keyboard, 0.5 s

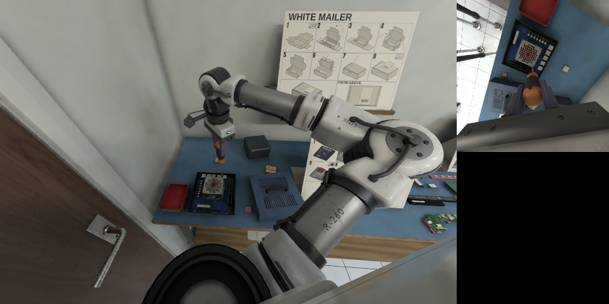R -30 372 389, 1 100 0, -56 1 83, 31. Base. Head -16 45. Camera 621, 0 71 71, 100 0 0

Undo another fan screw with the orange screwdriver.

> d2 w3 i1 e62 x10
